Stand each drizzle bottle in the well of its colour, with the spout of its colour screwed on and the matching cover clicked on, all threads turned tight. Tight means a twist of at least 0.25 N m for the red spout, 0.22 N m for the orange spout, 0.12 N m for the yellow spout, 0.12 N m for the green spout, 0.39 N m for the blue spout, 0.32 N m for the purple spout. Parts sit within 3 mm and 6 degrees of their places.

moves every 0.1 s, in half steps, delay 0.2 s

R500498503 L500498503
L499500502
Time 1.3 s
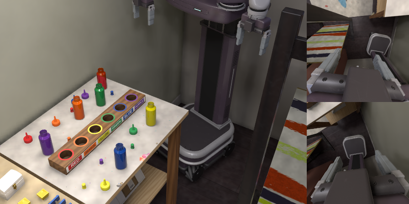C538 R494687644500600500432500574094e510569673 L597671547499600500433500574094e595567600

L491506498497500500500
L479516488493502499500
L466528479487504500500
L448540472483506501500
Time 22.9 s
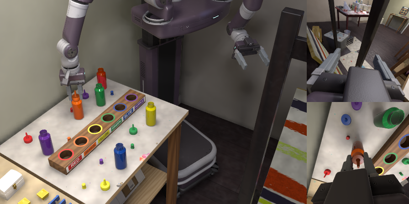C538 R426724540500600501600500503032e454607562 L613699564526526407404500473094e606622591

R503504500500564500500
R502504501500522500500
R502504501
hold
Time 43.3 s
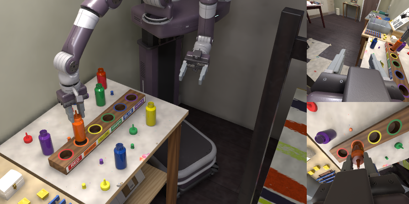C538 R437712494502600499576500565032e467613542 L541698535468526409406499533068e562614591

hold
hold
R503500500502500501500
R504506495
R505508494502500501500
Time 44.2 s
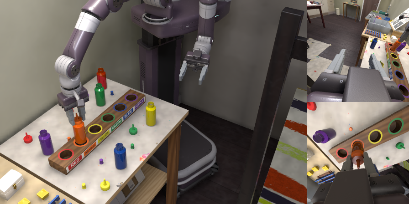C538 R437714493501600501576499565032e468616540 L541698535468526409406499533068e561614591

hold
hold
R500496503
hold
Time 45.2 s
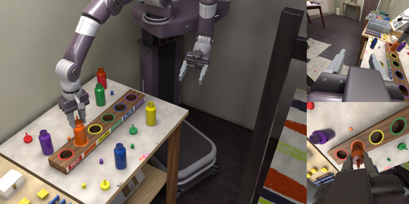C538 R437718493501600501576499565032e467619540 L541698535468526409406499533068e561614591

R502518504
R502512504
R502506501
R502502501500500500515
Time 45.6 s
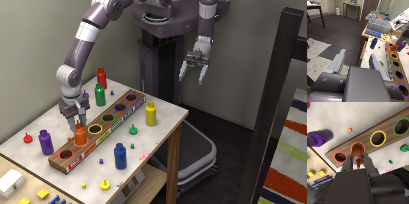C538 R437723493501600501576499565032e467623539 L541698535468526409406499533068e561614591

R500502503
hold
hold
hold
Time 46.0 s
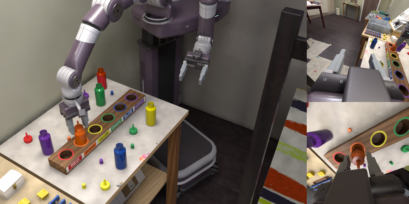C538 R437724493501600501576499565047e467624539 L541698535468526409406499533068e561614591

R502488504
R502476501
R502458501
R498448506500500500484
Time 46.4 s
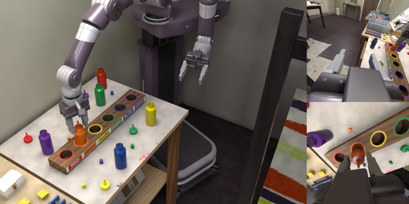C538 R437723493501600501576499565047e467623539 L541698535468526409406499533068e562614591

R476472522500506500500
R453508536500512500500
R445550543500514500500
R448578540499512502500
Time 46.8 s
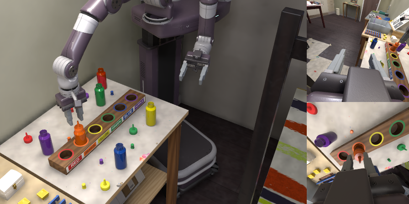C538 R432717497501600501579499561031e464619542 L542698535468526409406499533068e562614591

R464592530499508502500
R482590519
R494564510499502502500
R499534504
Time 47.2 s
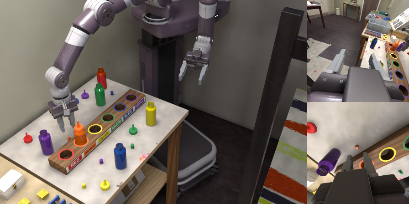C538 R423736503501600501583499556031e458635544 L541698535468526409406500533068e562614591

R500514503
hold
hold
hold
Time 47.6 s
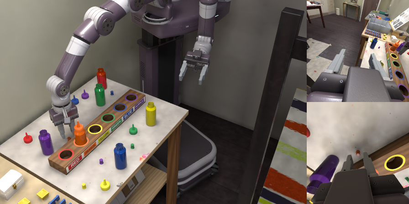C538 R423741503500600500583500556031e458640545 L541698535468526409406499533068e562614591

R504510501
R504524501
R502528501
R502526501
R502516501
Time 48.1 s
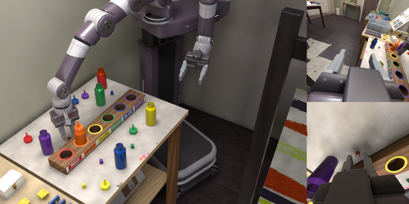C538 R423744503500600500583500556031e458643544 L541698535468526409406499533068e562614591

R503506503500500503469
R500500503
R500498503500500500500
hold
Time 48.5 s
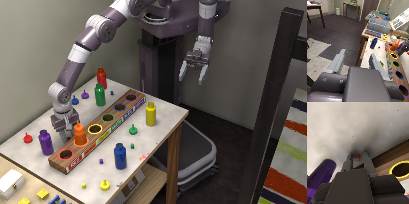C538 R423748503500600500583500556026e459647544 L541698535468526409406499533068e562614591

hold
R502488504
R503474503
R503448503
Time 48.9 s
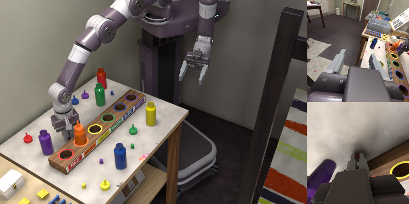C538 R423748503500600500583500556012e459648545 L541698535468526409406499533068e562614591

R504422501
R507402498500498500500
R514388493
R524388487501494498500
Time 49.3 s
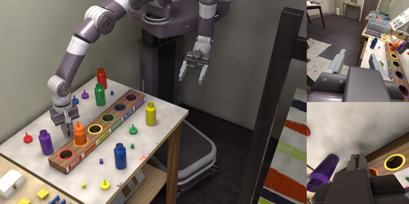C538 R423738503499600500583501556012e458636544 L541698535468526409406499533068e562614591

R535398477501490498500
R552424463501486498500
R563452457501484498500
R548482468501488498500
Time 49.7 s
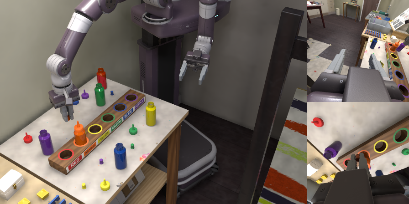C538 R428715499499600500580501559012e463616544 L541698535468526409406499533068e561614591

R524502484
R508508496498498499500
hold
hold
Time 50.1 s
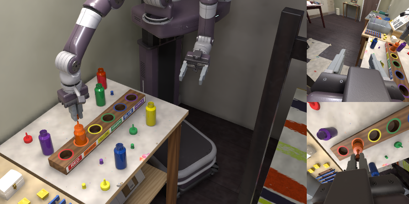C538 R438710492500600501575500566012e469614541 L541698535468526409406499533068e561614591

hold
R500502506
R500506506
R500510506
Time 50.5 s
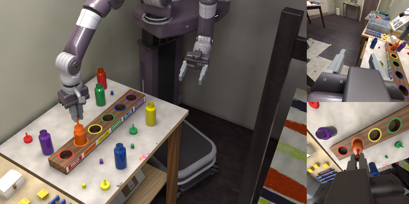C538 R438711492500600500575500566012e469614541 L541698535468526409406499533068e561614591

R500512503
R500508503
hold
hold
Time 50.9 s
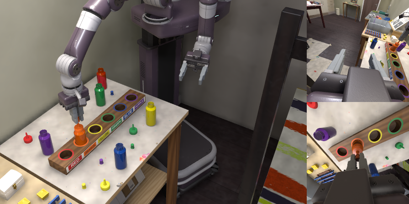C538 R438713492500600500575500566012e469615540 L541698535468526409406499533068e561614591

hold
R500506503
R500514503
R500514503
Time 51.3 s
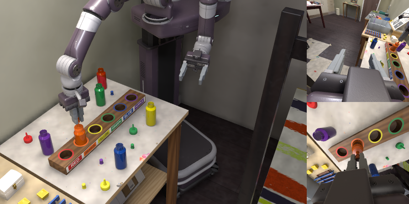C538 R438714492500600500575500566012e469615540 L541698535468526409406499533068e562614591

R502512504
R502512504
R502516504
R502520504
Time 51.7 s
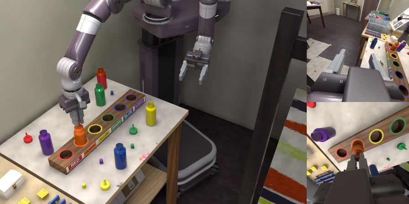C538 R438716492499600500575501566012e468617540 L541698535468526409406499533068e561614591

R502520504
hold
hold
R502510504
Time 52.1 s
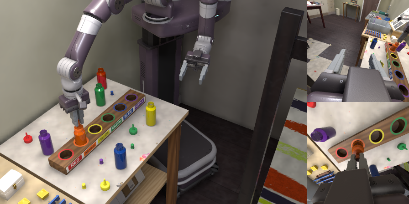C538 R438716492499600499575501566012e468618540 L542698535468526409406499533068e561614591

R502500504501500498516
R502498504
hold
hold
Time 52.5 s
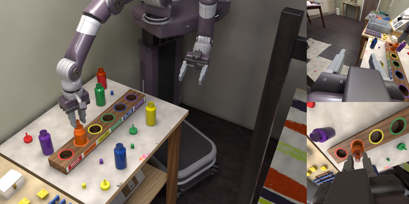C538 R438717492500600500575500566028e468618540 L541699535468526409406500533068e561614591

R503492505
R502488504
R499480504500500500522
R497470513500498500500
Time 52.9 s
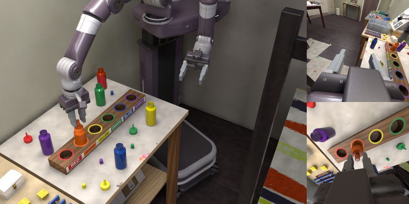C538 R438716493500600500575500566028e468617540 L541698535468526409406499533068e562614591

R493464530500492500500
R486486559500470500500
R480514583501446498500
R476530593501432498500
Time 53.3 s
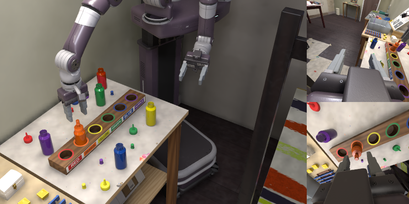C538 R437710497500600500571500571050e468611542 L541698535468526409406499533068e561614591

R476532590500428500500
R477532588500428500500
R477532588503426500500
R477532588503426500500
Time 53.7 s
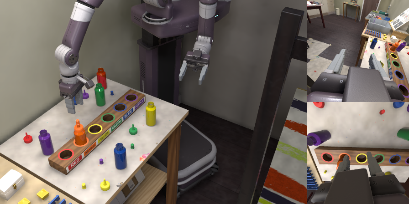C538 R431717516500600499527500596050e463608550 L541698535468526409406499533068e561614591

R477532588500428500500
R477532588500430500500
R477532588502430501500
R479532590502432501500
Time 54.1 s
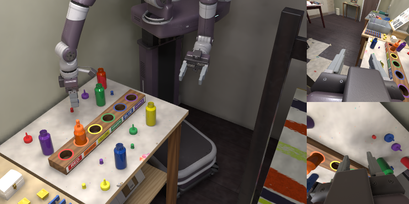C538 R424726538500600500466500594050e454609561 L541698535468526409406499533068e562614591

R479532587500434500500
R480532583501446498500
R481528575502460501500
R486520554
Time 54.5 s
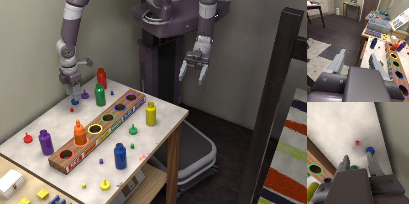C538 R420732555500600499429501570050e448612569 L541698535468526409406499533068e562614591

R494510529
R498502512
hold
hold
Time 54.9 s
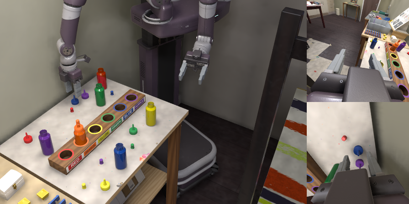C538 R417736565500600500421500561050e444616577 L541698535468526409406500533068e561614591

R500498500
hold
hold
hold
R501498498
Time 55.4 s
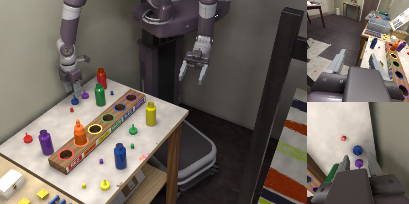C538 R417736565500600500421500561050e444616577 L541698535468526409406500533068e561614591

hold
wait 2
R503512503
R503528503
R503538503
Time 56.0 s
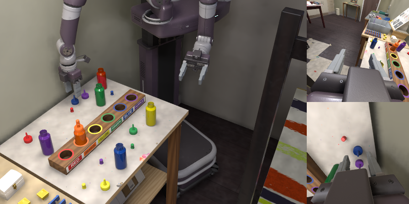C538 R417736565500600500421500561050e444616577 L541698535468526409406500533068e561614591

R502540501
R502534501
R502524501500500500500
R503514500
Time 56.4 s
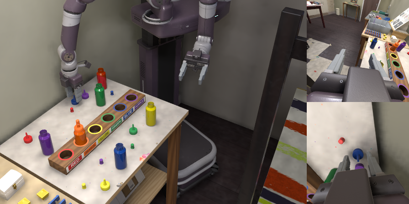C538 R417745565500600500421500561050e442623576 L541698535468526409406500533068e561614591

R503506500500500500460
R502500501500500500460
R502498501500500500460
R502498501500500500490
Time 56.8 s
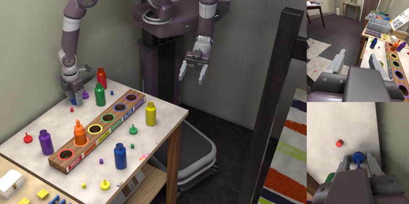C538 R417749565500600501421500561048e442627576 L541698535468526409406500533068e561614591

R502496501500500500490
R502488501499500502490
R504478498499498502500
R516464482500486500500
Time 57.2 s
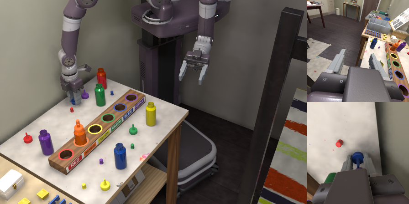C538 R417748565500600500421500561032e442627576 L541698535468526409406500533068e561614591

R528454458501470498500
R542458436501442498500
R553468419498418499500
R558472413498406499500
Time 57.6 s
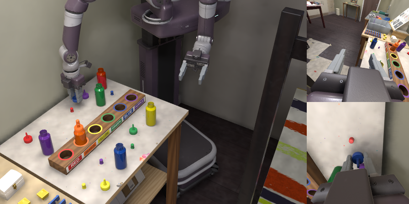C538 R422739556500600501408499540032e447618570 L541698535468526409406500533068e561614591

R557474415498402499500
R556474416498402499500
R555474413500402497500
R555474413498402499500
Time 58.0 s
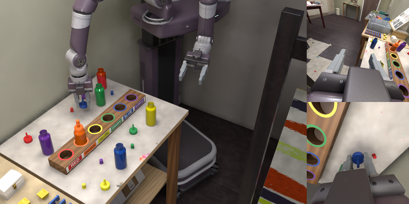C538 R435734537500600500405500468032e457613557 L541698535468526409406499533068e561614591

R557474412498402499500
R557472412498402499500
R555472413498402499500
R558474410498400499500
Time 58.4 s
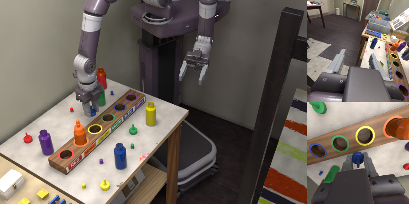C538 R447728518500600500452500412032e468611547 L541698535468526409406499533068e561614591

R558474407500402500500
R559472409500404500500
R559472409498404499500
R559472409500404497500
